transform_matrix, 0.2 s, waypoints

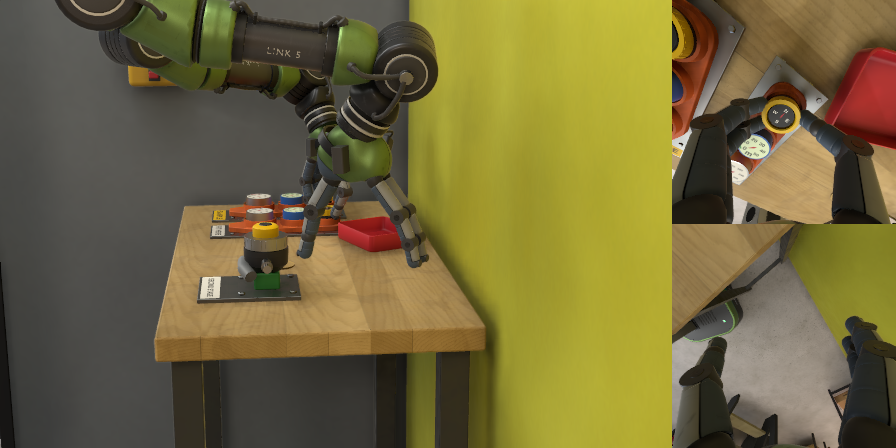R 617 -34 138, 6 1 -100, 98 -20 5, 126, tips 0 -75 146, 12 74 147, -12 74 147. L 412 594 42, -2 6 -100, 78 -63 -6, 31, tips 0 23 144, 12 -26 146, -12 -26 146. Base. Camera 911 -1303 481, -24 94 -23, 97 25 -1
right matrix: 0.195 0.979 0.058 0.617 0.981 -0.195 0.011 -0.034 0.022 0.055 -0.998 0.138; gripper: 0.126; thumb: 0.000 -0.075 0.146; index: 0.012 0.074 0.147; middle: -0.012 0.074 0.147
left matrix: 0.627 0.779 -0.021 0.412 0.778 -0.625 0.063 0.594 0.036 -0.056 -0.998 0.042; gripper: 0.031; thumb: 0.000 0.023 0.144; index: 0.012 -0.026 0.146; middle: -0.012 -0.026 0.146
base: 0.000 0.000 0.000

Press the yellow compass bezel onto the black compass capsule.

right matrix: 0.195 0.979 0.058 0.617 0.981 -0.196 0.012 -0.034 0.023 0.055 -0.998 0.138
left matrix: 0.627 0.779 -0.020 0.412 0.778 -0.625 0.065 0.594 0.039 -0.056 -0.998 0.044; gripper: 0.017; thumb: 0.000 0.000 0.135; index: 0.012 -0.005 0.140; middle: -0.012 -0.004 0.140
